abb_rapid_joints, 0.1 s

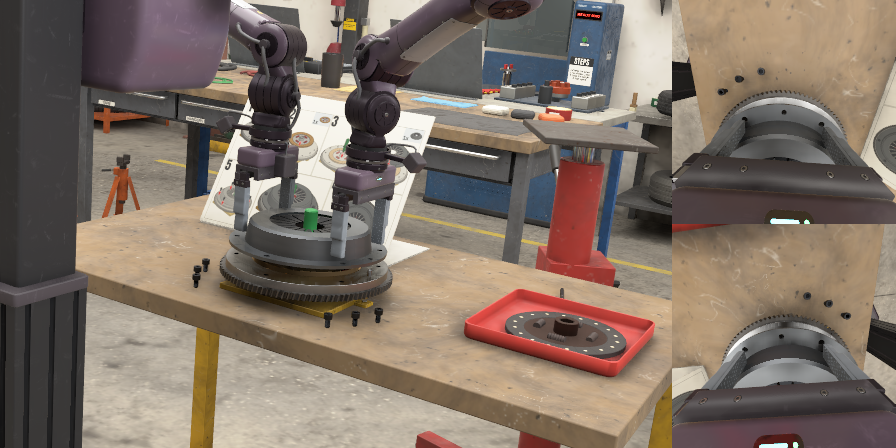R joints 92 44 -121 110 -62 -8 64, 407 -193 901, 0 1 -100, -100 1 0, 110. L joints 88 9 -113 93 -66 -3 84, 408 -6 901, -1 0 -100, 100 -1 -1, 110. Torso joints 823. Base. Camera -868 -918 1296, 83 50 -24, 53 -84 9
T_ROB_R: MoveAbsJ [92.3,44.3,-120.7,110.3,-61.5,-8.3,63.8], vmax, fine, tool0;
T_ROB_R: g_MoveTo 110.0;
T_ROB_L: MoveAbsJ [87.6,8.8,-113.5,93.1,-66.5,-3.2,83.7], vmax, fine, tool0;
T_ROB_L: g_MoveTo 110.0;
Set_torso [823.0];
Set_base [0.0,0.0,0.0];

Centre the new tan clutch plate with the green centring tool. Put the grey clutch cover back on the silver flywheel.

T_ROB_R: MoveAbsJ [92.0,44.3,-119.6,110.8,-59.5,-7.5,63.7], vmax, fine, tool0;
T_ROB_L: MoveAbsJ [87.3,9.0,-112.3,93.8,-64.0,-4.3,84.2], vmax, fine, tool0;
Set_torso [823.8];
